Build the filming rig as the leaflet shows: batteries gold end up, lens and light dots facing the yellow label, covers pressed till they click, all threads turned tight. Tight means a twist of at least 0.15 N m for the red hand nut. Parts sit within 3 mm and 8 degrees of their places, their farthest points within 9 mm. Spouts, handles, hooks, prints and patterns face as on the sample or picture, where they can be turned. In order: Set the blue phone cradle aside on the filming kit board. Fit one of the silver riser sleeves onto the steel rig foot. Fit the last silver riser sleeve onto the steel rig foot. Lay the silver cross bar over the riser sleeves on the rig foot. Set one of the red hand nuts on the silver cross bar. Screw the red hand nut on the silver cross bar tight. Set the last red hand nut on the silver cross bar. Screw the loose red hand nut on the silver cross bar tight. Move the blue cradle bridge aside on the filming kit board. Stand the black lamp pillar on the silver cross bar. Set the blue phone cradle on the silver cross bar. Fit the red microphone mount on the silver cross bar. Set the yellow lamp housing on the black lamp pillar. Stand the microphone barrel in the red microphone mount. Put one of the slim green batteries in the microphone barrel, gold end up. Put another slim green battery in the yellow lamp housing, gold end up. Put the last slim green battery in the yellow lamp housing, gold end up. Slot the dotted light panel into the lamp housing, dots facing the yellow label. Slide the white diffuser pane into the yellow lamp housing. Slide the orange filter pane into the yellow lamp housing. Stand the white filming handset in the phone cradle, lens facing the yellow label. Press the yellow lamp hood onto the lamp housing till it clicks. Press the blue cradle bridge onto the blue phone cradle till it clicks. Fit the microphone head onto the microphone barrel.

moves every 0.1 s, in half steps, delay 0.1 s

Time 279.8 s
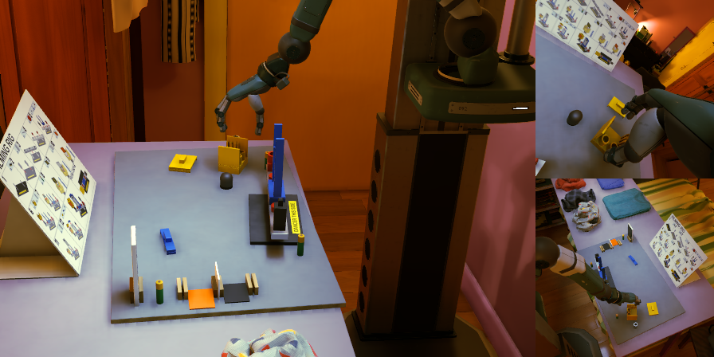C528 R486692678497600493402499521069t515505624i524589625m507589625e557563674

R486526523494512502500
R493526512
R499520504500502500500
hold
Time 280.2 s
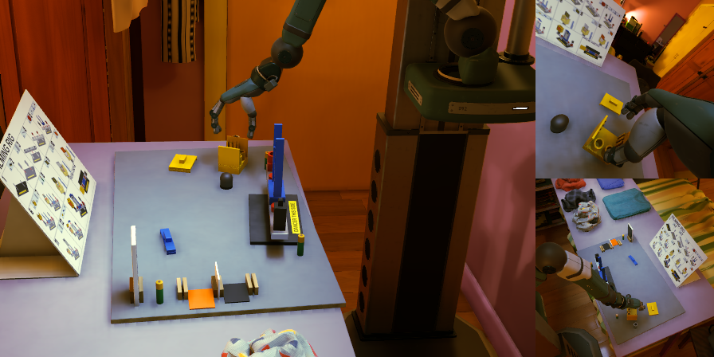C528 R483697682496599489405500531069t515505624i524589625m507589625e553567677

hold
hold
hold
hold
R498516501
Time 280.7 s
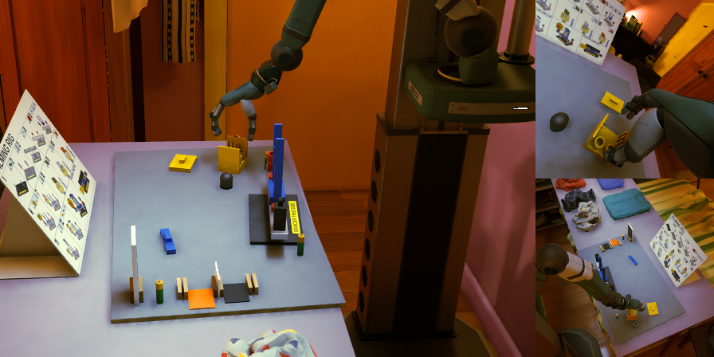C528 R483698683496599489405500531069t515505624i524589625m507589625e552568677

R498534501
R500550500
R500558500
R502558499
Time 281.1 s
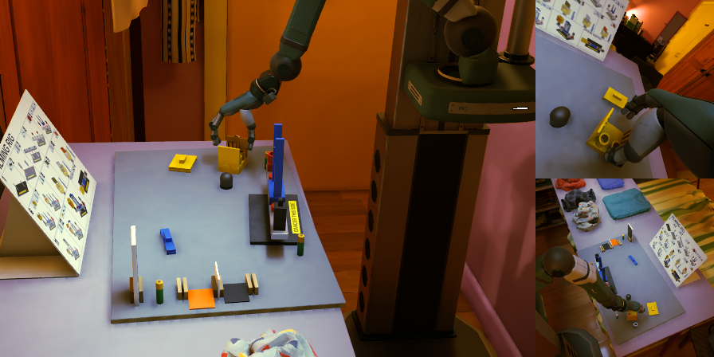C528 R482707683496599489405500531069t515505624i524589625m507589625e548572678

R500550500
R500538500
R500526500
R500514500
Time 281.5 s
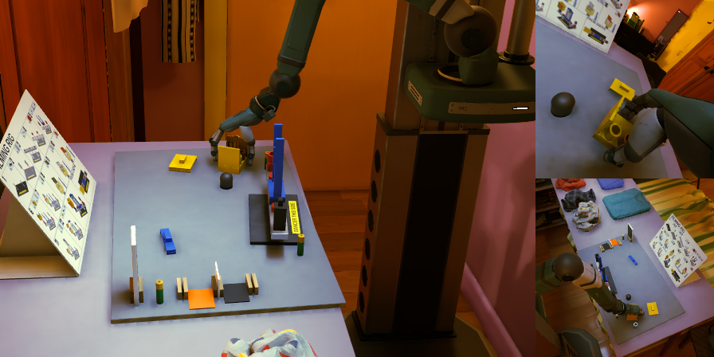C528 R482716683496599489405500531069t515505624i524589625m507589625e542581679

hold
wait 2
Rt500506500i500494500m500495500
hold
Ri500494500m500495500
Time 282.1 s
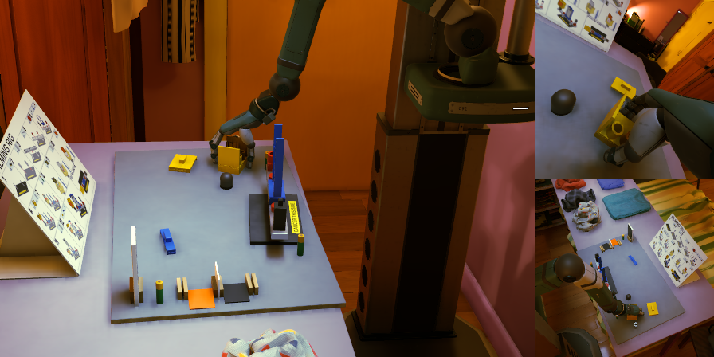C528 R482717683496599489405500531067t515506624i524588625m507588625e541582679

Rt500505500i500494500m500495500
Rt500504500i500494500m500495500
Rt500504500m500495500
Rt500499500i500500501m500495500
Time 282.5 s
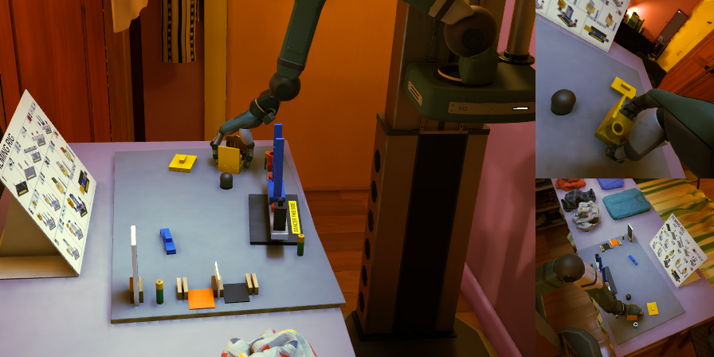C528 R482717683496599489405500531054t515512624i524580625m507581625e541582679

Rt500501500m499500500
Rt501514499i499494500m500495499
Rt502528495i499487498m500490497
Rt503535492i499482497m500484496
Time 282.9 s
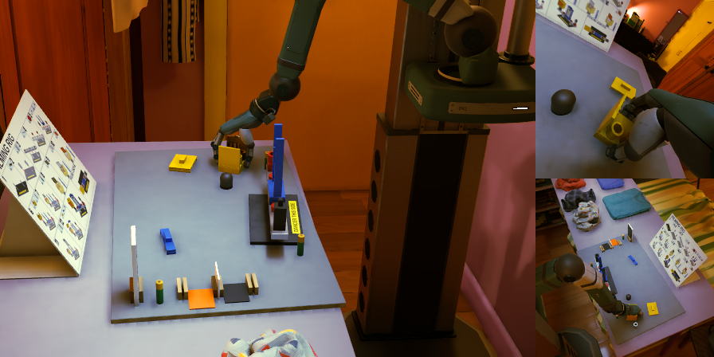C528 R482717683496599489405500531052t515512624i524579626m506580625e541582679

hold
Rt503534491i498480496m499482495
Ri498481496
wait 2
R500484500
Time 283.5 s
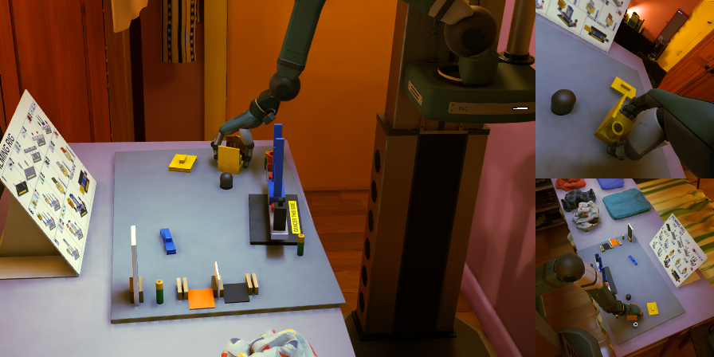C528 R482717683496599489405500531049t515515624i524578626m507579625e541582679

R500464500
R502442499
R502428499
R500422500
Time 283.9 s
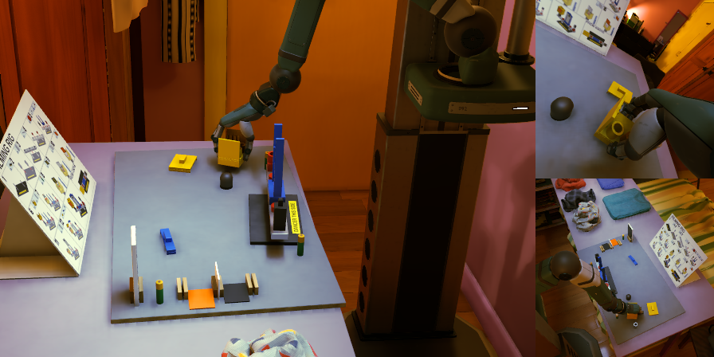C528 R482711683496599489405500531049t515515624i524578626m507579625e545577678

R500424500
R500434500
R500446500
R500460500
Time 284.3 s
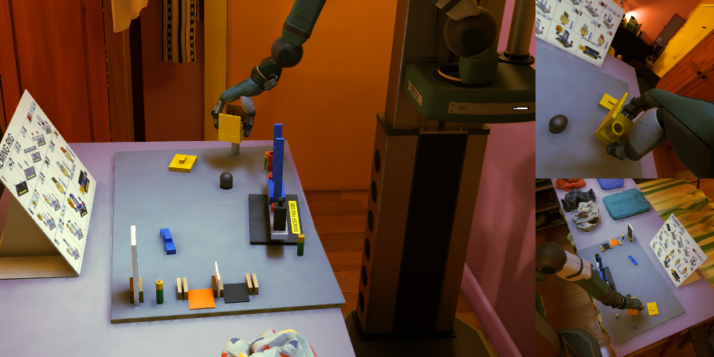C528 R483695683496599489405499531049t515515624i524578626m507579625e554565677

R500472500
R500486500
hold
R499500498
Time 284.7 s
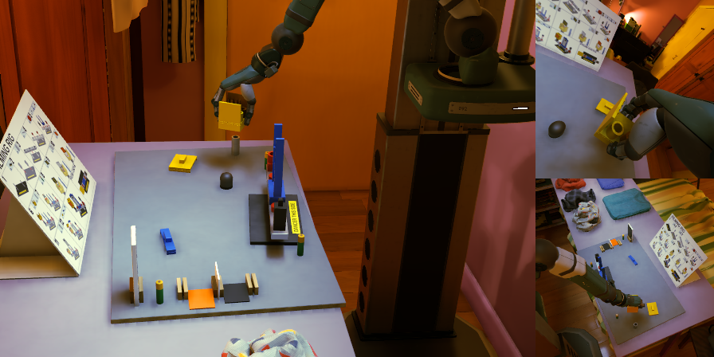C528 R483688683496599489405500531049t515515624i524578626m507579625e558561676

hold
hold
hold
B503500500
B512500500
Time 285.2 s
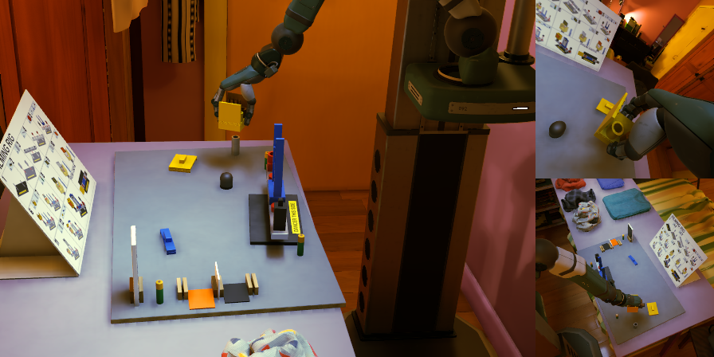C528 R483689683496599489405500531049t515515624i524578626m507579625e558561676

B524500500
B536500500
B547500500
B555500500
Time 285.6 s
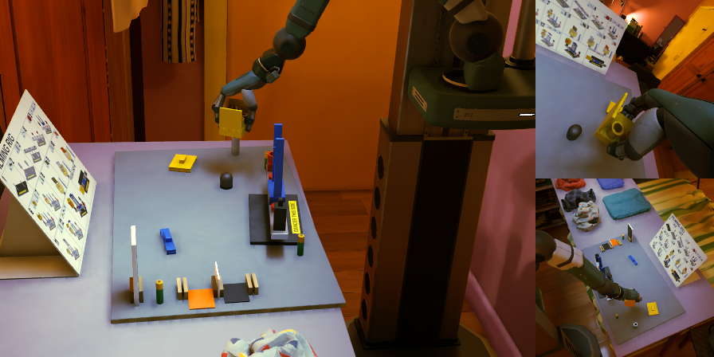C528 R484689671496599488405500531049t515515624i524578626m507579625e559561667

B561500500
B565500500
B566500500
B562500500
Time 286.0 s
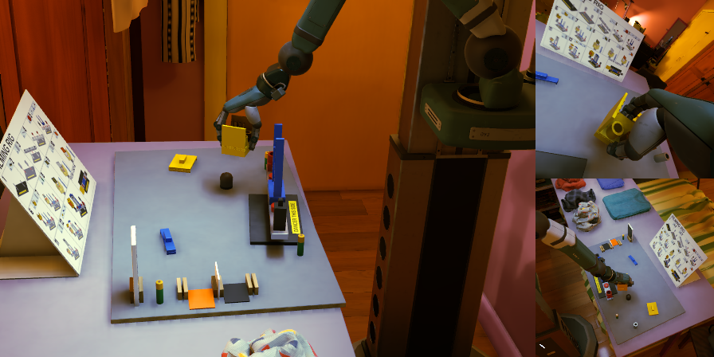C528 R487689644496599488405500531049t515515624i524578626m507579625e562561642

B557500499
B550500499
B542500500
B530500500
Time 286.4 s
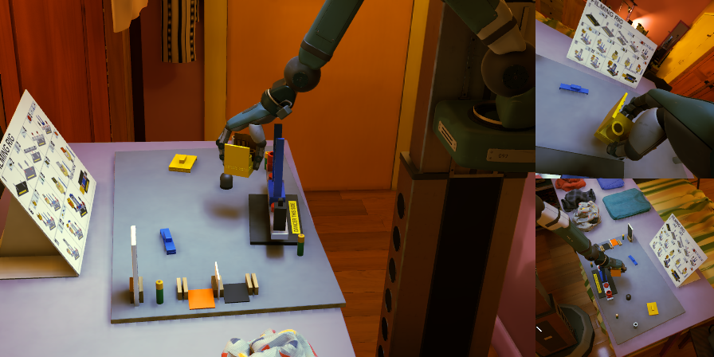C528 R489689621496599489405500531049t515515624i524578626m507579625e565561617

B517500500
hold
hold
hold
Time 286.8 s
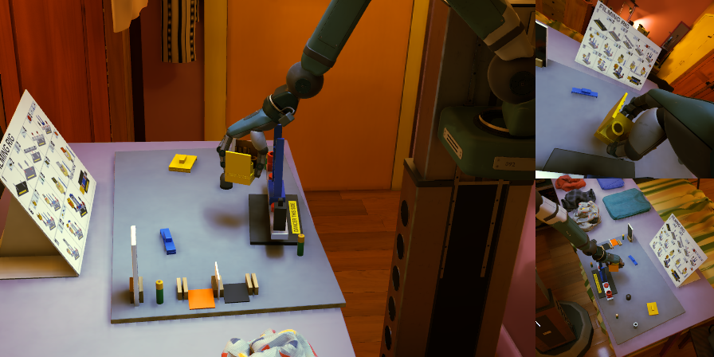C528 R490689615496599489405500531049t515515624i524578626m507579625e565561608

Rt502535490
hold
hold
R500480500
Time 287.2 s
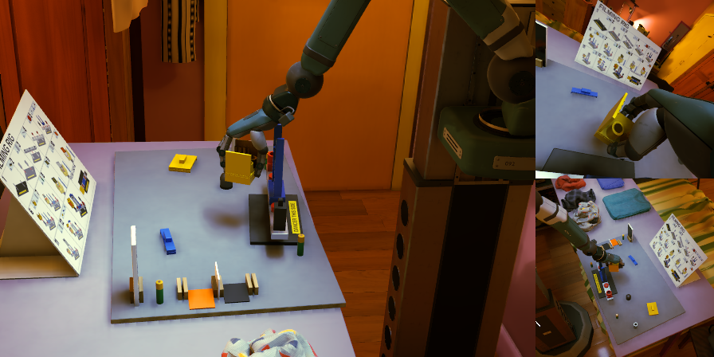C528 R490689615496599489405500531049t514515624i524578626m507579625e565561609

R500460500
R500436500
R502420499501498498500
R502410493508486491500
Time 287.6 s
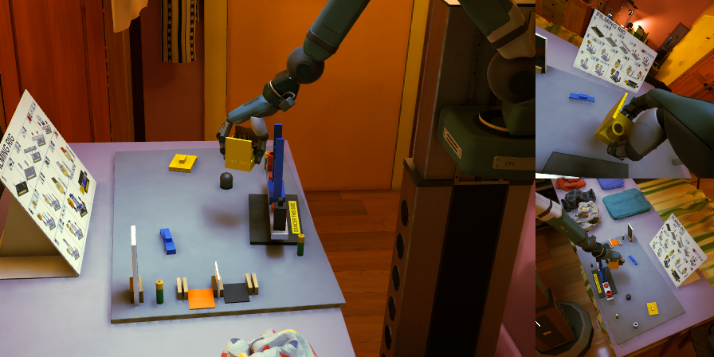C528 R490679615496599489405500531049t514515624i524578626m507579625e571557608

R502412485516470485500
R501436477521458479500
R503464474524450476500
R504482472524444474500
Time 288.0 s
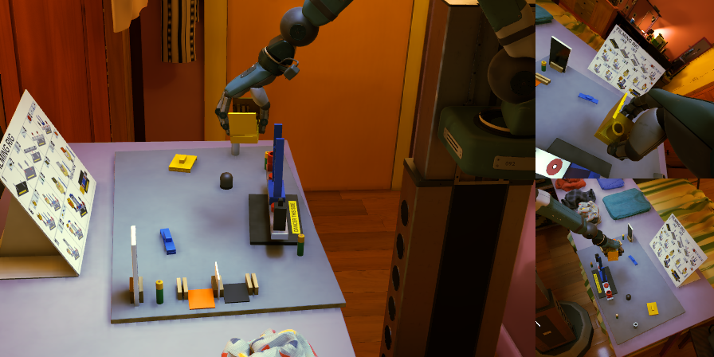C528 R491663612509600502401509508049t514515624i524578626m507579625e581550605

R506490471524442474500
R508496471522442475500
R511500472520442475500
R511504472518442476500
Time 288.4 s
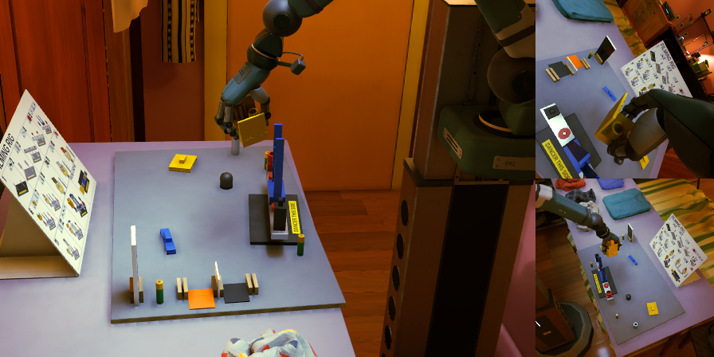C528 R493661607521594526409529469049t514515624i524578626m507579625e579551603

R511506472517440478500
R513508473514440477500
R515508475512440478500
R516508477510440478500
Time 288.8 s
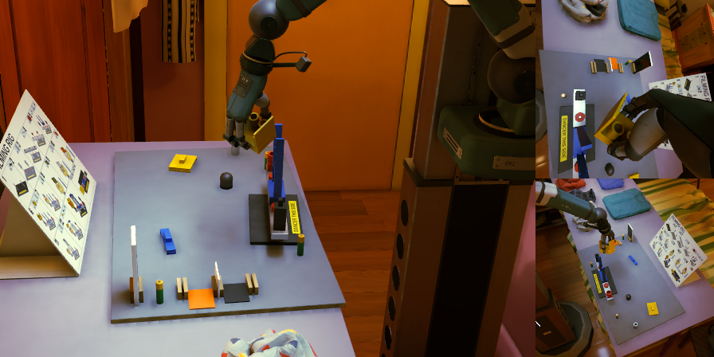C528 R495662603521586546437548439049t514515624i524578626m507579625e575554600

R516508477508438479500
R519510478508438477500
R517510478506438477500
R517510480503440476500
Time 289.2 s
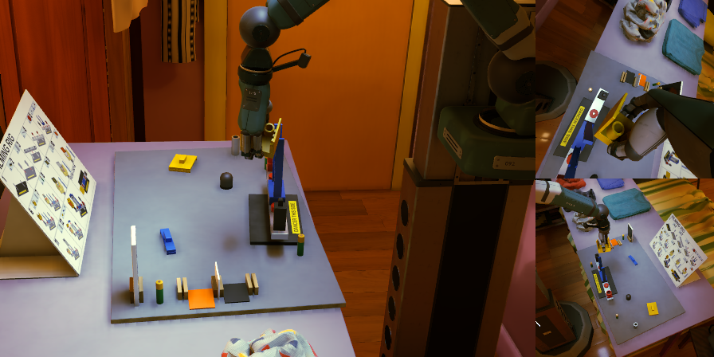C528 R499664598510581558479559422049t514515624i524578626m507579625e571556597

R518510482501440477500
R518510484500438477500
R518510484497438476500
R516508485495440474500
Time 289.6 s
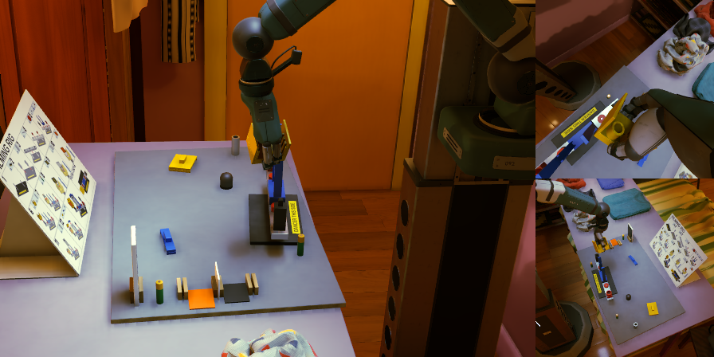C528 R502666594496580560526559423049t514515624i524578626m507579625e568559594

R517508487493440475500t504535490i498481496
R515506487490440474500
R515508487488440474500
R513510488486442473500
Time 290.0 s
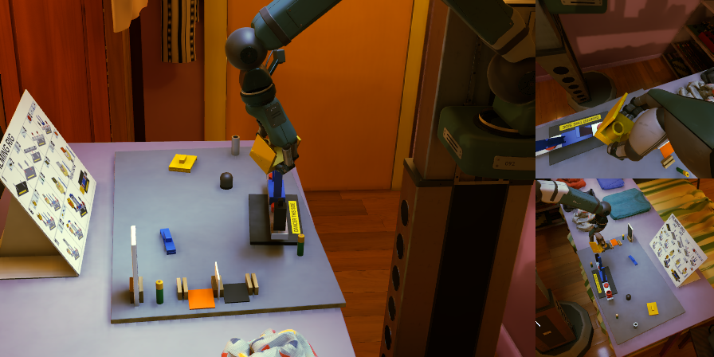C528 R505668591487586550567545441049t514515624i524578626m506579625e564562591

R513512488483444472500
R512516490481444472500
R510520491478446473500
R508524491478452473500
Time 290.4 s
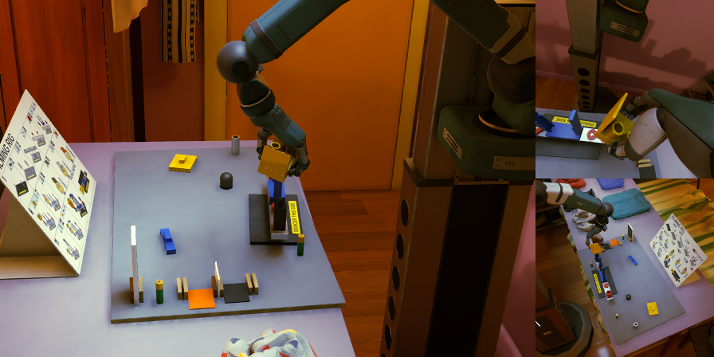C528 R508671588487594532593522471049t515515624i524578626m506579625e560567589

R508530491480460475500
R504538493482468480500
R503540495485476486500
R503536497491486492500
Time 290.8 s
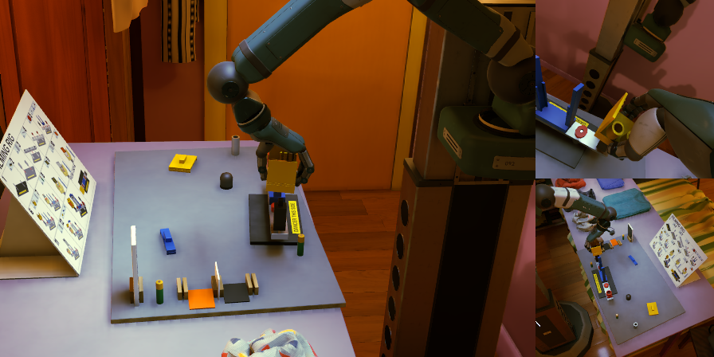C528 R509679586497599515600504497049t515515624i524578626m506579625e554574588

R501528498497494497500
R500514500
R500504500
hold
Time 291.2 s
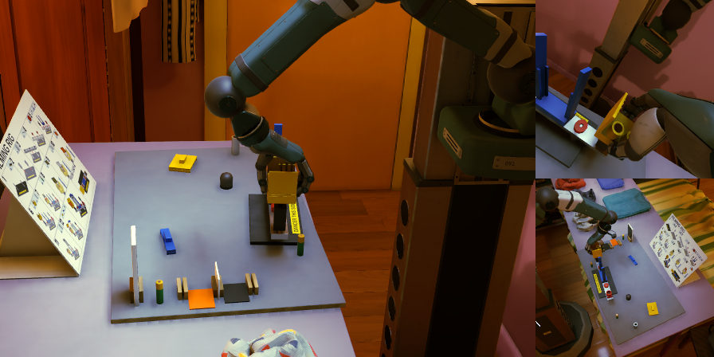C528 R510683585499599512600501501049t515515624i524578626m506579625e551578587

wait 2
R501502502
R501506502
R500510500501500498500
R500510500
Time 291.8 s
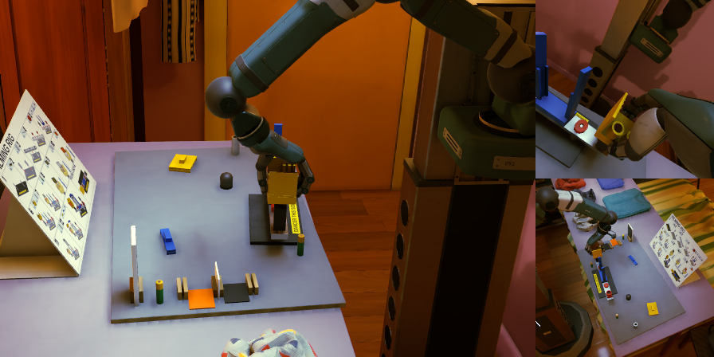C528 R510684586499599512600501501049t515515624i524578626m506579625e551578587

R500510500
R502510499
R502508499
hold
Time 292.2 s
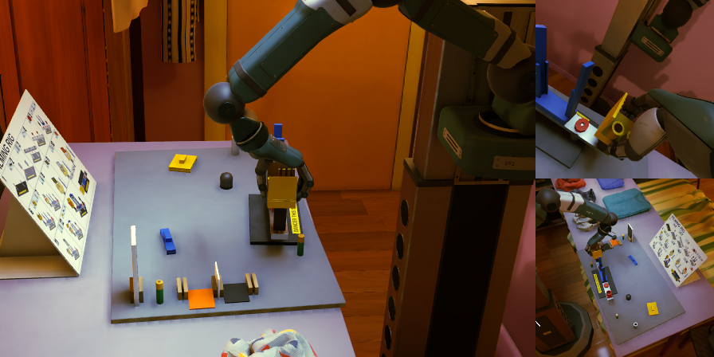C528 R510686585500599513600500501049t515515624i524578626m506579625e550580587

hold
hold
R501504502
R501508502
R500512500
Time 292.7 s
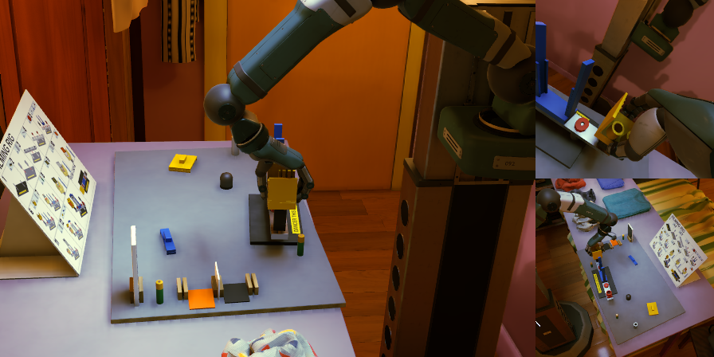C528 R510687585500599513600500501049t515515624i524578626m506579625e550580587

R500512500
R500512500
R500512500
R500514500
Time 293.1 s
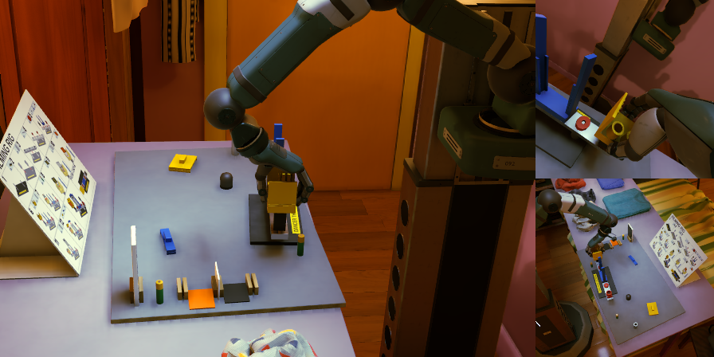C528 R510689585500599513600500501049t515515624i524578626m506579625e549582587

R500516500
R500520500
R500524500500500500500
hold
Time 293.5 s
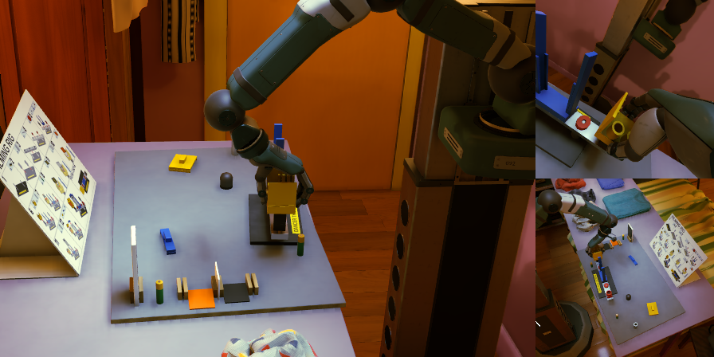C528 R510690585500599513600500501049t515514624i524577625m506578624e549582587

hold
hold
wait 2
R499510502
R499500502
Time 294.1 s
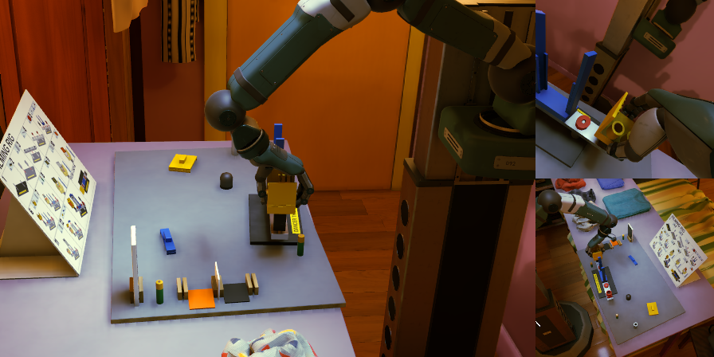C528 R510690585499599513600500501049t515514624i524577625m507578624e549582587

hold
R500502500
hold
R500502500
Rt502527495i499487498m500487498
Rt501509499i500495499m500496499
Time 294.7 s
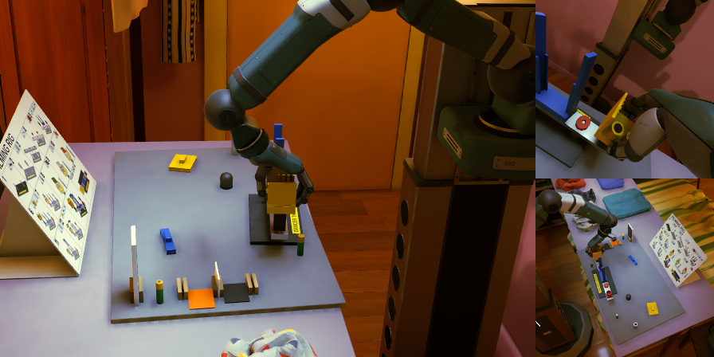C528 R510689585500599513600500501049t515514624i524577625m507578625e549582587

Rt500499500i500501500m500501500
Rt500497500i500503500m500503500
Rt500496500i500505500m500505500
Rt501490500i500511500m500512500
R500500500t501492500i500509500m500509500
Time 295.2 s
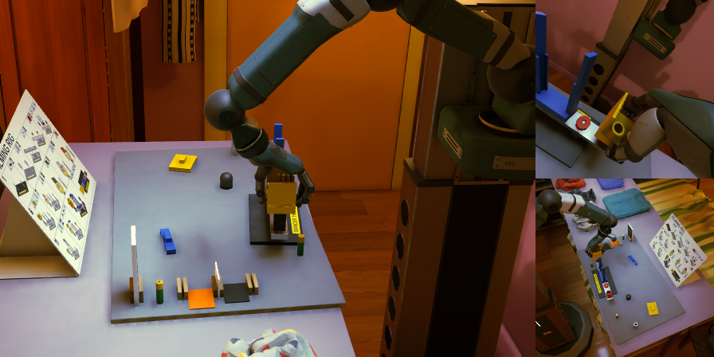C528 R510690586500599513600500501057t515510624i524582625m507582625e549582587

Rt500496500i500505500m500504500
hold
Rt500502500
R500496500
R500484500
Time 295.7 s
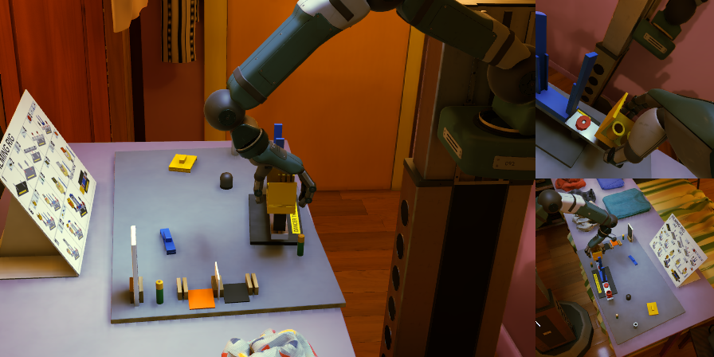C528 R510690586500599513600500501069t515505624i524589625m507588625e549582587

R500470500
R500454500
R500438500
R500426500
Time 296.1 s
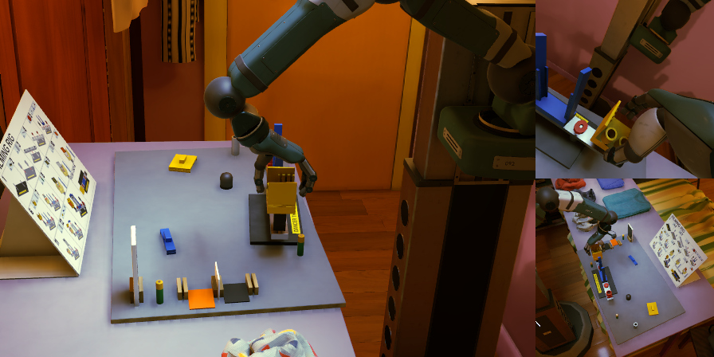C528 R510682585500599513600500501068t515505624i524589625m507588625e551578587

R500422500
R500428500
R500436500
R500448500
